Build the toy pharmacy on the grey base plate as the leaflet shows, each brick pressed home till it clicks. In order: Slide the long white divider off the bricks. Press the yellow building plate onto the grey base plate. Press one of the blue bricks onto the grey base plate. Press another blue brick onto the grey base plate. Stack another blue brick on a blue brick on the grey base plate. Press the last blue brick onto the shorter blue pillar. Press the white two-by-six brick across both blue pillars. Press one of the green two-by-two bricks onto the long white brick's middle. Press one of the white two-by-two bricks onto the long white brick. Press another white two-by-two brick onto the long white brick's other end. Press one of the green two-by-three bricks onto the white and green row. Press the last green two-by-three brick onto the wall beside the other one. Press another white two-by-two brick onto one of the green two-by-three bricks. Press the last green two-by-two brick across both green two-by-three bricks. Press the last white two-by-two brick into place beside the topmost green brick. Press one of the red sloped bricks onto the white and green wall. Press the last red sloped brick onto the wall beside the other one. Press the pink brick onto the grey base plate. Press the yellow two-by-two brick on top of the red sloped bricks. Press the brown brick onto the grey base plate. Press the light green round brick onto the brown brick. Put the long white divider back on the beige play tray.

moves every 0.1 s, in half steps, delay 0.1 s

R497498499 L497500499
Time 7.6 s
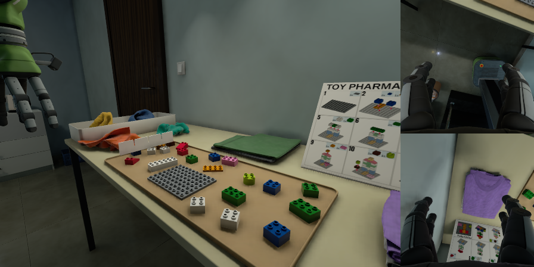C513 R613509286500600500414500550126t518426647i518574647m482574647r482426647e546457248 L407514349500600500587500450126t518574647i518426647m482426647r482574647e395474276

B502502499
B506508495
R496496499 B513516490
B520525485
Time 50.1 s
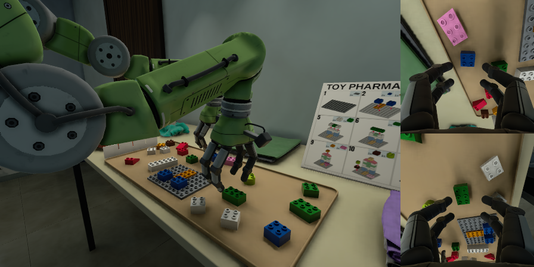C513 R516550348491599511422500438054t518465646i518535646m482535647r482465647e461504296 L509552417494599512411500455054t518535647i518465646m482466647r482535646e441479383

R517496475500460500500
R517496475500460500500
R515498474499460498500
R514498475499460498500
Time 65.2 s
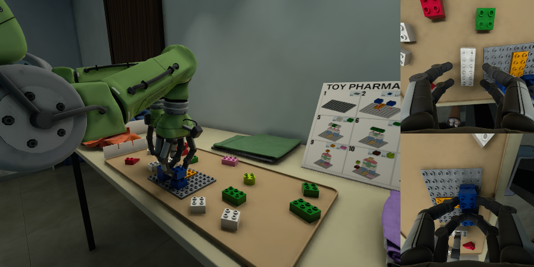C513 R481550368490599510429500430024t518481645i518521646m482504645r482495645e454505294 L467552401500600500561500420055t518535646i518465646m482466647r482535646e397489368

Ri497454471
Ri497454471
R499502498i497454471 L499508498t500495500i500505500m500505500r500495500
R500504497i497454471 L499520498
R500506497i497454471 L499528498t500495500i500505500m500505500r500495500
R499506498i497454470 L499528498t500495500i500505500m500505500r500495500
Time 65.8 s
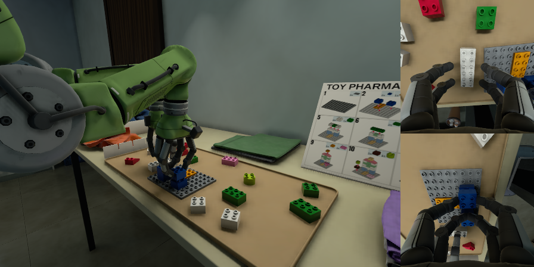C513 R481551367490599510429500430024t518481645i518521646m482504645r482495645e454505294 L467555401500600500561500420046t518531647i518468647m482469647r482531646e397490368

R499506498i497454470 L499522498t500495500i500505500m500505500r500495500
R498502497i497454470 L498514497t500495500i500505500m500505500r500495500
R499502496i497454470 L497506500t500495500i500505500m500505500r500495500
R500502497i497454471 Lt500495500i500505500m500505500r500495500
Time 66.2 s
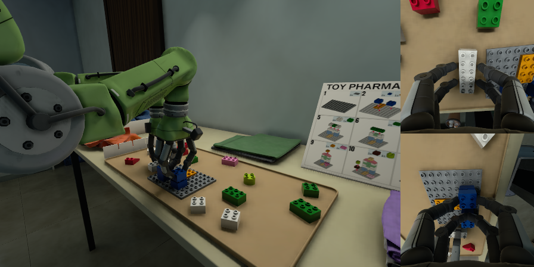C513 R481552367490599510429500430024t518481645i518521646m482504645r482495645e454505293 L467559401500600500561500420035t518525647i518474647m482475647r482525646e397491368

R503502500i497454471 L500500500t500495500i500505500m500505500r500495500
R500502503i497454470 Lt501500500i500505500m500501500r500500501
Ri497454470 Lt500493498i500510497m500511497r500490497
R494500499i497454470 Lt500480491i500529487m500530486r500471487
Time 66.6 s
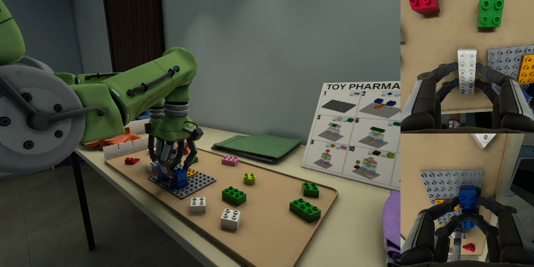C513 R482552368490599510429500430024t518481645i518521646m482504645r482495645e454505294 L467559401500600500561500420029t519522647i518477647m482477647r482523647e398491368

Ri497454470 Lt500468483i500543474m500544473r500456473
R496502498i497454471 Lt500466481i500546471m500546470r500454470
R498504497i497454471
R498508497i497454471 Lr500455472
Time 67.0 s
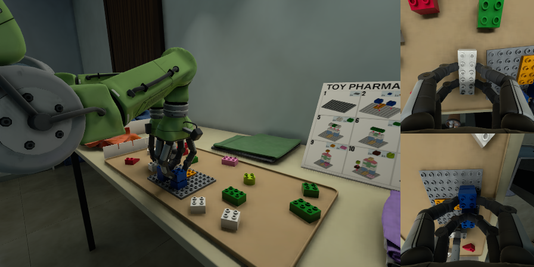C513 R481552368490599510429500430024t518481645i518521645m482504645r482495645e454505294 L467559401500600500561500420024t518519645i518479646m482480646r482520645e397491368

R499512498500500500500i497454471
R499516498i497454471
R499516498i497454471
R499516498i497454471
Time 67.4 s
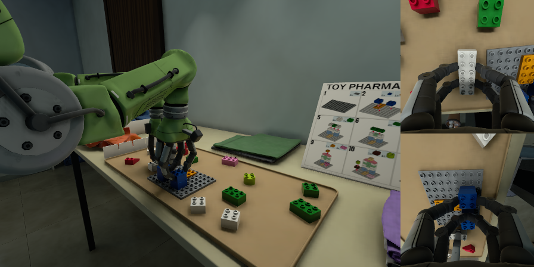C513 R482553368491599510429500430024t518481645i518521645m482504645r482495645e454505294 L467559401500600500561500420024t518519645i518479646m482480646r482520645e398491368

Ri496454471
hold
hold
hold
hold
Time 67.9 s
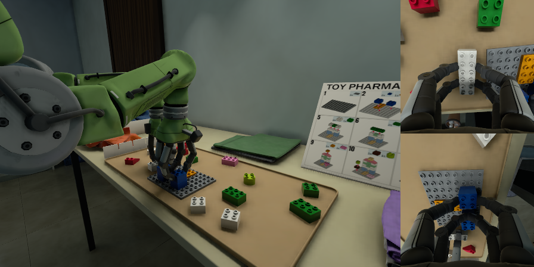C513 R482553368491599510429501430024t518481645i518522645m482504645r482495645e454505294 L467559401500600500561500420024t518519645i518479646m482480646r482520645e398491368

L501500502
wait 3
R498508497t500517493i500474490m500476486r500524486
R498504497t500501500i500499500m500499500r500501500 L500498500
R499502498t500499500i500501500m500501500r500499500 L502488499
R499500498t500499500i500501500m500501500r500499500 L502478496499502498500
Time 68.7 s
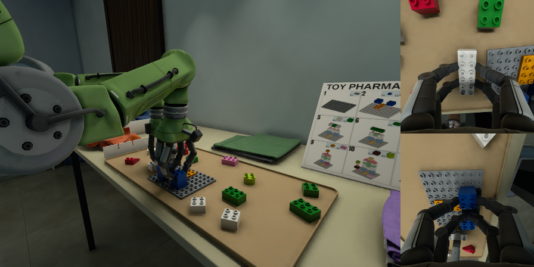C513 R482553368491599510429500430027t518480645i518523646m482506646r482494646e454505294 L467559401500600500561500420024t518519645i518479646m482480646r482520645e398491368

R498500497t500499500i500501500m500501499r500499499 L503466490499512498500
R498498497t500498500i500501500m500502499r500498499 L504462482500522500500
R499490498t500490500i500508500m500512500r500487500 L507464475501532502500
R503478498t500482501i500514501m500524501r500476501 L509468471498536501500
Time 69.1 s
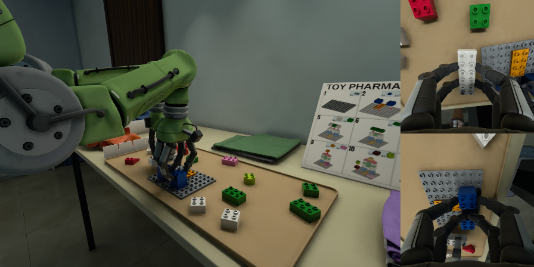C513 R481553367490599510429500430032t518477646i518525646m482508645r482491645e454505294 L468552399500600500552500414024t518519645i518479646m482480646r482520645e397489367

R518466497500506500500i500513501m500524501r500477501 L510470470498540501500
R534464495500514500500t500494501i500507501r500484501 L510474470500540500500
R558474494500522500500t500501500i500501500m500508500 L512476469500540500500
R580488491500530500500t500504500i500498500 L510480470500540500500
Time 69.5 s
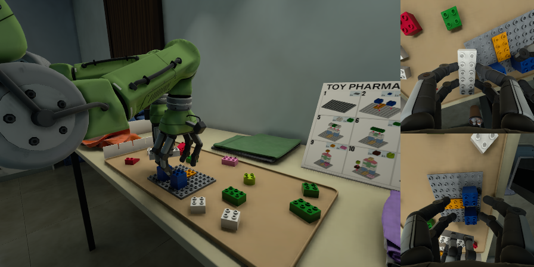C513 R486547367491599511424500435060t518462647i518538647m482533647r482467647e456504296 L470547393500600500525500403024t518519645i518479646m482480646r482520645e398487366

R596498489500536500500i500497500e515496514 L510484470500540500500e506506498
R602502487499538498500 L510490470500540500500
R602504487499538498500 L512492469500538500500
R603502488499540498500 L509494468498538501500
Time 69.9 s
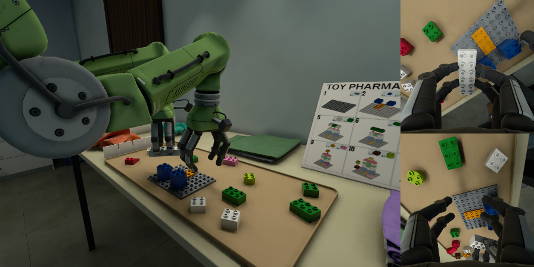C513 R507546365493599512410500456055t518465647i518536647m482534647r482465647e463502301 L473544386500600501497501400024t518519645i518479646m482480646r482520645e399488366

R602504487499540498500 L509494468497540500500
R602502487500538497500 L510494470499540498500
R601502488500538497500 L510492470500540500500
R602502490500540497500 L510492470500540500500
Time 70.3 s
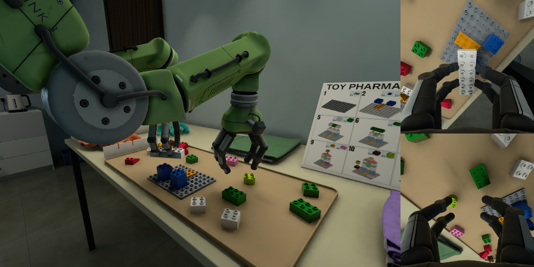C513 R529547362497599514402499482054t518465647i518535647m482534647r482465647e474500306 L475543380500600500468500405024t518519645i518479646m482480646r482520645e400488365

R603502488499540498500 L510494470500540500500
R601502488500538500500 L509494471500538500500
R596502489502536499500 L507496472498536501500
R590502491500534497500 L508500474498532501500
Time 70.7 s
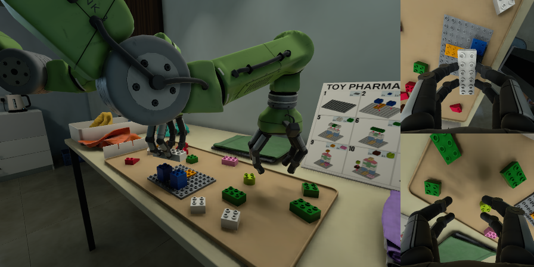C513 R550548360500599514401499510054t518465647i518535647m482534647r482465647e487495311 L478541374500600500443500418024t518519645i518479646m482480646r482520645e402488364

R576504491500530497500 L505510479499526498500
R558508492500524497500 L502518486499520498500
R534512495500514497500 L500520493500512500500
R514512499500506497500 L499516496
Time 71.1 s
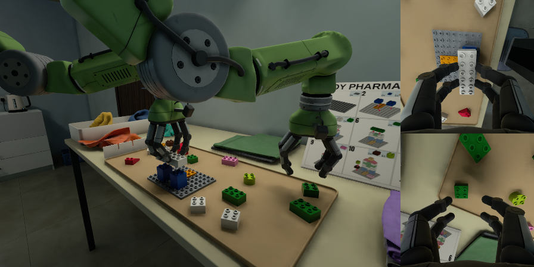C513 R566550358504599513405499530054t518465647i518535647m482534647r482465647e496490313 L479544370500600500429500429024t518519645i518479646m482480646r482520645e403490364

R503510500499502498500 L497510500
L497506500
hold
hold
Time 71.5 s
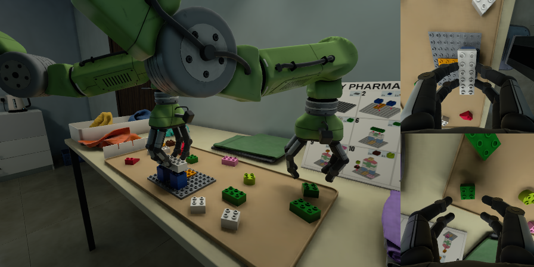C513 R567552358504599513405500531054t518465647i518535647m482534647r482465647e496490313 L479546370500600500429500430024t518519645i518479646m482480646r482520645e403490364

hold
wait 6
R496496501 L496498501
hold
hold
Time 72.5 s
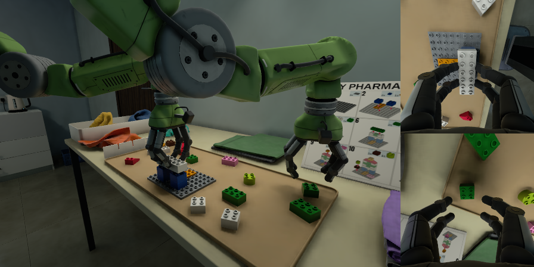C513 R567551358504599513405500531054t518465647i518535647m482534647r482465647e496490313 L479546370500600500429500430024t518519645i518479646m482480646r482520645e402490364

L497500500
hold
R500500500t500503500i500497500m500497500r500503500 L497500500
R499512498t500505500i500495500m500495500r500505500 L496502501502502499500
R495524496t500505500i500495500m500495500r500505500 L493506500502504499500
R495530496t500505500i500495500m500495500r500505500 L494508499
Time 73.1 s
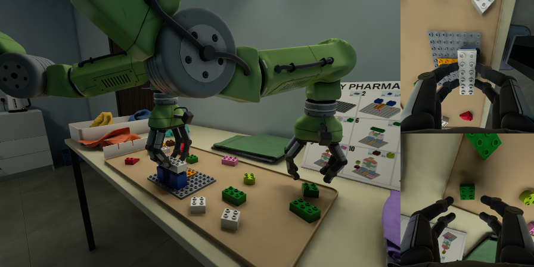C513 R567554358504599513405500531046t518469647i518531647m482531647r482469647e496490313 L478547370500600500428500431024t518519645i518479646m482480646r482520645e402491363

R496526498t500505500i500494500m500495500r500506500 L496506501
R497516500t500505500i500494500m500495500r500506500
R497510500500498500500t500505500i500494500m500495500r500506500 L494502499
Rt500505500i500494500m500495500r500506500 L496502498t500468483i501546471m501546471r501456473
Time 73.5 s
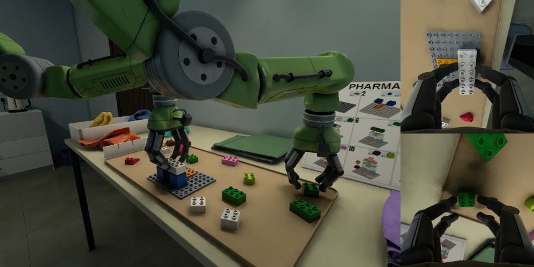C513 R566559358504599513405500531033t518475647i518525647m482525647r482476647e496490313 L478548370500600500428500431024t518519645i518479646m482480646r482520645e401491363

Rt500505500i500494500m500495500r500506500 L499502498
Rt500501500i500494500m500495500r500506500
Ri500499499m500495500r500506500 L501500502
Rm500495500r500506500 L500502503
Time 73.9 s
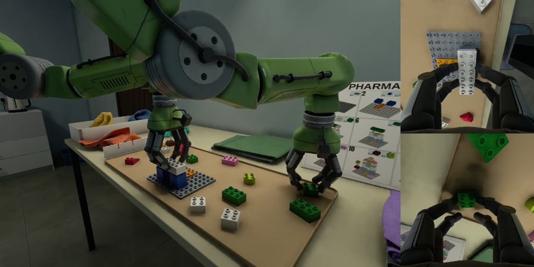C513 R566559358504599513405500530029t518477647i518522647m482519647r482483647e496490313 L478548370500600500428500431024t518519645i518479646m482480646r482520645e401491363

Rm500495500r500506500 L498502504
Rm500495500r500506500 L496502501
Rm500495500r500506500
Rm500495500r500506500 L497510500
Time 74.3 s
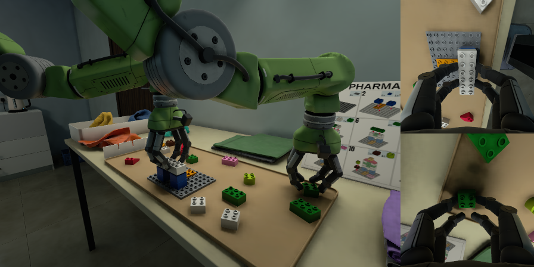C513 R566559358504599513405500530030t518477647i518523647m482513647r482490647e496490313 L478548370500600500428500431024t519519645i518479646m482480646r482520645e401491364

Rm500495500r500506500 L497516500
Rm500495500 L497522500
Rm500495500 L497528500498500501500
Rt500507498i500491498m500492497r500509496 L497530500
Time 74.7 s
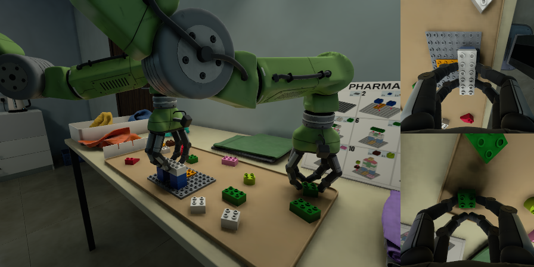C513 R566558358504599513405500530030t518477647i518523647m482508647r482494648e496490313 L478549370501600500427501431024t518519645i518479645m482480645r482520645e402491364

Rt500520492i500472489m500474485r500528483 L497532500
Rt500532484i500457475m500461469r500541467
Rt500534481i500454470m500457464r500544462
Rt500534481i500454470
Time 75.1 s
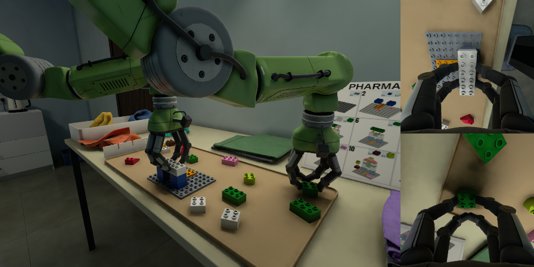C513 R566558358504599513405500530025t518480646i518521646m482506645r482497646e496490313 L479549370501600500427501431024t518520645i518479645m482480645r482521645e402491364

Lt500467482i500545472m500545472r500455472
Rt500533482i500453470
hold
R504502502
R507504502
hold
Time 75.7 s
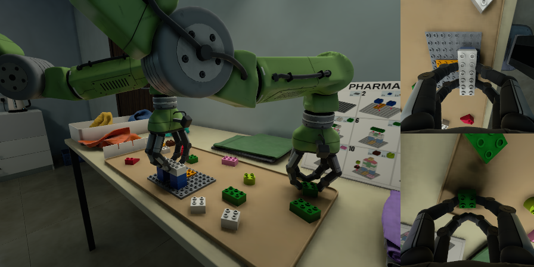C513 R566558358504599513405500530024t518480646i518521646m482506645r482497646e497490313 L479549370501600500427501431024t518520645i518479645m482480645r482520645e402491364

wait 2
L496518498t500476489i500534483m500534483r500466483
L496508498t500493498i500511497m500511497r500489497
L497504500t500501500i500501500m500501500r500500501
L496502498t500501500i500499500m500499500r500501500
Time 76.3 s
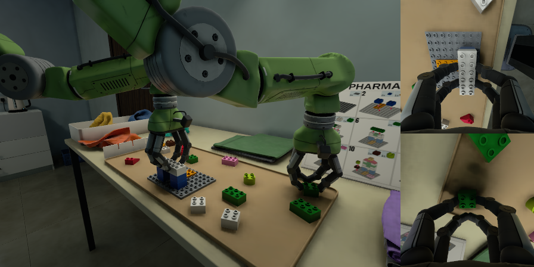C513 R567559358504599513405500530024t518480646i518521646m482506645r482497646e497490313 L479549370500600500428500431026t518521645i518479645m482479646r482522646e402491364

Lt500501500i500499500m500499500
R496496498 L496500498t500501500i500498500m500498500r500501500
R496488498 L497490500t500506500i500494500m500494500r500506500
R493478500 L497480502500502500500t500512500i500488500m500487500r500513500e503500500
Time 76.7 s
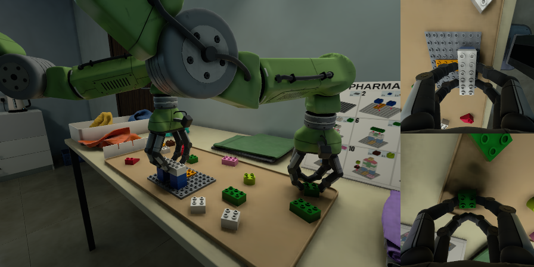C513 R567559358504599513405500530024t518480646i518521646m482506645r482497646e497490313 L478548370500600500428500431031t518523646i518476646m482476646r482523646e401491364

R475470503502504499500 L496470511500508500500t500510501i500490501r500510501e504500502
R452468508500508500500 L494466522501516502500m500493501
R425470513500512500500 L491474534503524500500m500498501
R404474518500516500500 L489486546503530500500t500501500r500501500
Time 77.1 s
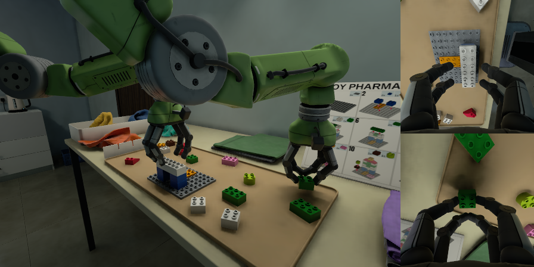C513 R561553359505599513406500534024t518480646i518521646m482506645r482497646e489494311 L478542373500600500422500437053t518534646i518465647m482465646r482534647e402490364

R393476520500516500500 L486494552501534502500
R388476520498518501500 L487496557502536503500
R390478519500518503500 L487500557504538502500
R390478519500518503500e443524483 L489502556506538501500e502502506
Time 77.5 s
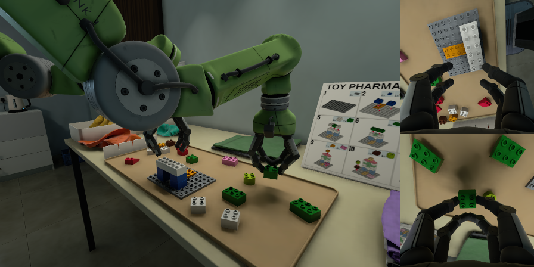C513 R539547363507599512411501546024t518480646i518521646m482506645r482497646e474500307 L475541384499600502409499458054t518535646i518465647m482465647r482535647e402491366

R388476520501518502500e470514493 L488504554506538501500e502512509
R388476520501518502500 L488506554503538500500
R388476520500516500500 L489506556503538500500
R388478520498516501500 L486508555504538499500
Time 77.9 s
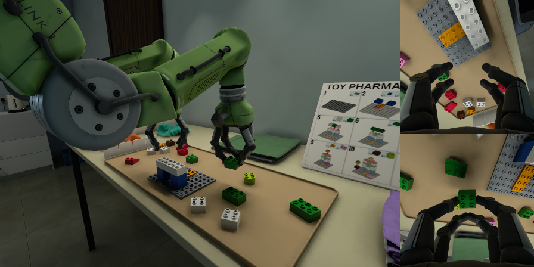C513 R516543367509599512418500557024t518480646i518521646m482506645r482497646e462504303 L473542396499600504401500485054t518535646i518465647m482465647r482535647e402493368

R389478522500518503500 L488506554504538499500
R393478520500518503500 L489506556504538499500
R403480517501516502500 L489506556504538499500
R416486515501514502500 L488508554504538499500
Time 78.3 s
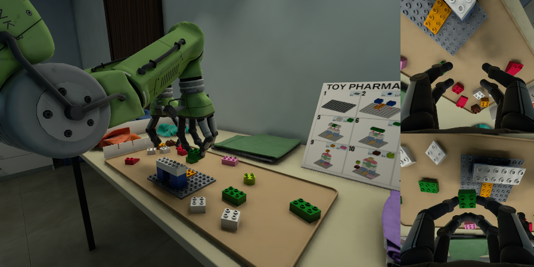C513 R494538371510599510425500566024t518480646i518521646m482506645r482497646e456504300 L471544408501600507401500512054t518535646i518465647m482465647r482535647e402495371

R436500510500510503500 L488508554504538499500
R456516508498506501500 L489506556504538499500
R478522504 L489506556504538499500
R493518500 L488506554506538498500
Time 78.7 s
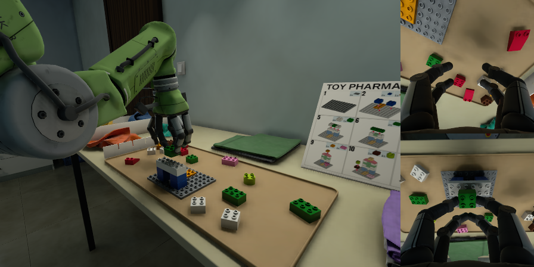C513 R482539374510599509430501571024t518480646i518521646m482506645r482497646e454505299 L469546420504600508408500539054t518535646i518465647m482465647r482535647e403497374

R499510498 L488506554506538498500
L488506554503538498500
R499502498t500532483i500453469 L488506551503536498500
L488508548503534498500
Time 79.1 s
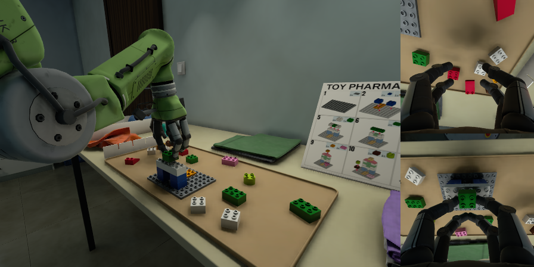C513 R482541374510599509430500571024t518480646i518521646m482506645r482497646e454505298 L466547432508599509422501562054t518535646i518465647m482465647r482535647e404498378

L491508542503528498500
L493512530502522499500
L494516519503516500500
L497514510
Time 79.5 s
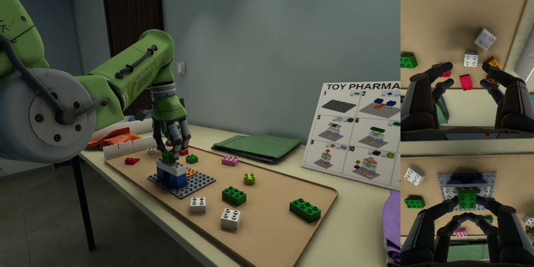C513 R482541374510599509430500571024t518480646i518521646m482506645r482497646e454505298 L465550440510599508435501576054t518535646i518465647m482465647r482535647e404498381

L497508502502504499500
hold
L499500498500500500500
hold
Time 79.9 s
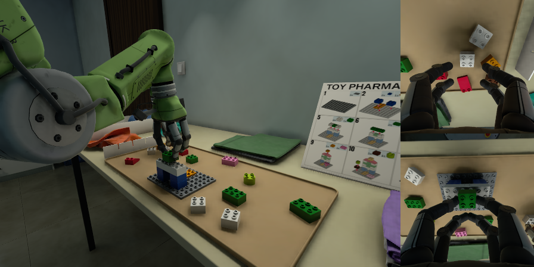C513 R482541374510599509430500571024t518480646i518521646m482506645r482497646e454505298 L465552441511599509437500578054t518535646i518465647m482465647r482535647e404499381

hold
hold
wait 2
R496496495 L500498497
hold
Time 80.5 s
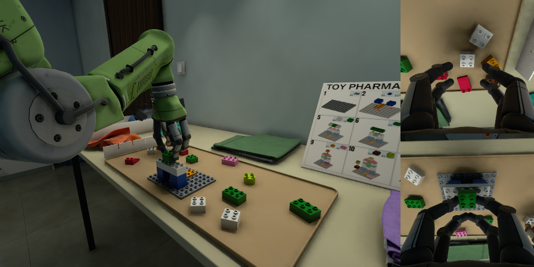C513 R482541374510599509430500571024t518480646i518521646m482506645r482497646e454505298 L465552441511599509437500578054t518535646i518465647m482465647r482535647e404499381

L500498497
hold
hold
R499502498
R499506496
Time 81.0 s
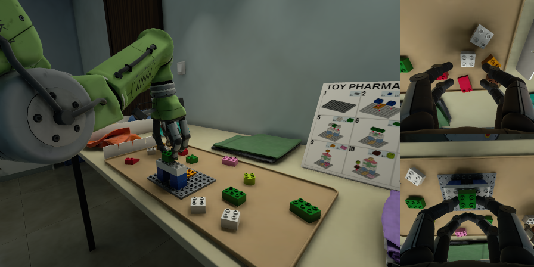C513 R482541373510599509430500571024t518480646i518521646m482506645r482497646e454505298 L465552441511599509437500578054t518535646i518465647m482465647r482535647e404499381

R499508496
R500506497
R500504497
R499502496
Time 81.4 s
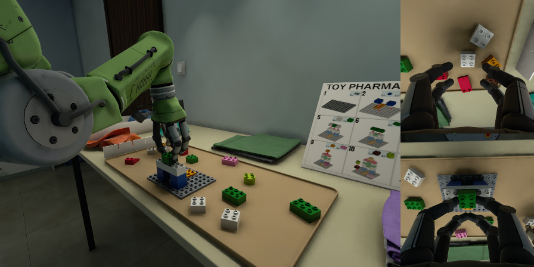C513 R482542373510599510430500571024t518480646i518521646m482506645r482497646e454505297 L465552441511599509437500578054t518535646i518465647m482465647r482535647e404498381

hold
R502500499
hold
R501500502
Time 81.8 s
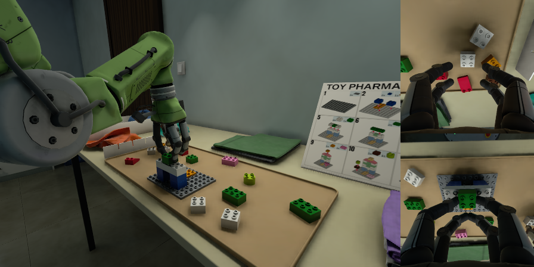C513 R482542373510599509430500571024t518480646i518521646m482506645r482497646e454505297 L465552441511599509437500578054t518535646i518465647m482465647r482535647e404499381

R498500501
R494500499
R496500498
R499502496
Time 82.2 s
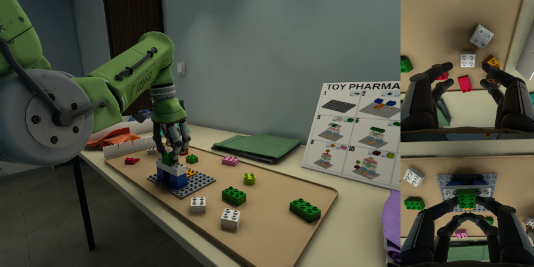C513 R482542373510599509430500571024t518480646i518521646m482506645r482497646e454505297 L465552441511599509437500578054t518535646i518465647m482465647r482535647e404498381

R499506496
R500510497t500532484i499453468
R500514497
R500516497
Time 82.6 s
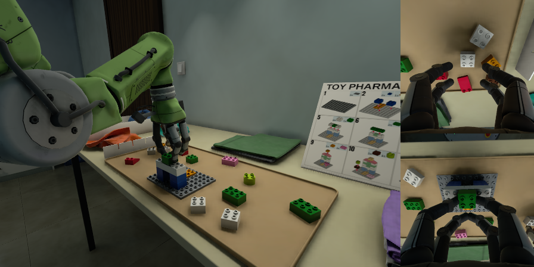C513 R482543373510599510430500571024t518480646i518520646m482506645r482497646e454505297 L465552441511599509437500578054t518535646i518465647m482465647r482535647e404498381

R500514497
R500516497500502500500
hold
Rt500534482i500455472
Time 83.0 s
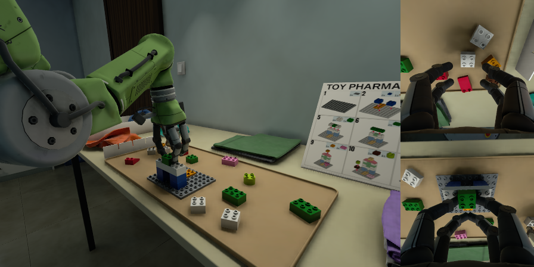C513 R482544373510599510430500572024t518480646i518520645m482506645r482497646e454505297 L465552441511599509437500578054t518535646i518465647m482465647r482535647e404498381

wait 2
R500508497t500518493i500474490m500476486r500525485
R500504497t500499500i500499500m500499500r500501500
R500502497i500500501m500501500r500499500
R500500497t500499500i500501500m500501500r500499500
